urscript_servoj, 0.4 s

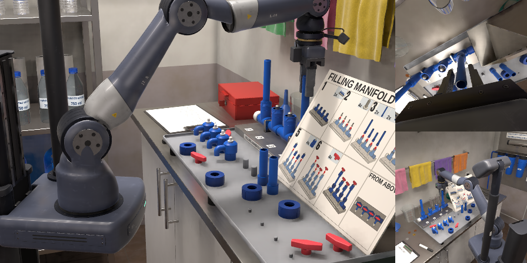R joints -27 47 36 0 97 12, 581 261 244, -1 0 -100, 26 -97 0, 36. Torso joints 532. Base. Camera 473 -1126 580, -12 94 -31, 99 13 -1
servoj([-0.4630, 0.8163, 0.6369, 0.0019, 1.6921, 0.2049])
rq_move(172)
set_torso([0.532])
set_base([0.000, 0.000, 0.0000])

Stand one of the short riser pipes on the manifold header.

servoj([-0.4670, 0.7765, 0.6689, 0.0018, 1.6989, 0.2088])
rq_move(167)
